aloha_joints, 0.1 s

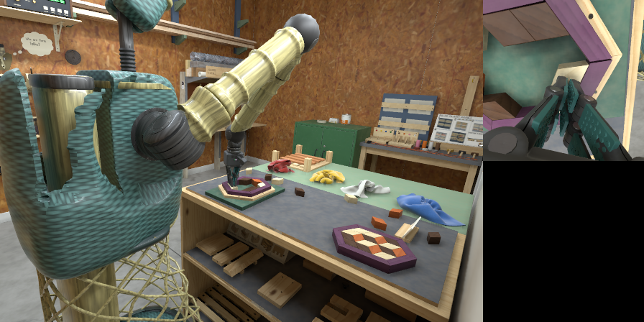R joints 131 12 41 130 -78 -35 29, 511 17 77, 4 8 -100, -92 39 -1, 3. Torso joints 595. Base. Camera -304 -841 508, 69 68 -27, 71 -70 4
[2.280, 0.216, 0.711, 2.274, -1.369, -0.603, 0.500, 0.03, 0.595, 0.000, 0.000, 0.000]

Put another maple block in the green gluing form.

[2.281, 0.222, 0.712, 2.277, -1.374, -0.596, 0.490, 0.06, 0.595, 0.000, 0.000, 0.000]
